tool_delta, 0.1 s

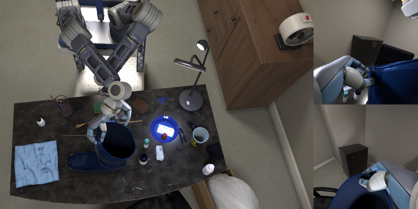R -130 1084 325, 15 70 -70, -98 1 -19, 6, tips 12 36 103, 16 52 105, 3 56 104, -10 57 102. L -52 1173 432, -11 47 -88, -99 0 13, 8, tips 12 -25 104, 13 -55 105, 5 -36 62, -9 -34 55. Camera 2364, 8 91 41, 100 -9 0

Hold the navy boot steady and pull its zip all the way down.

R498497501501500500494t506528482i500479491m500491497r500494498 L503500508500500500502t501502501i500500500m500500500r500500500
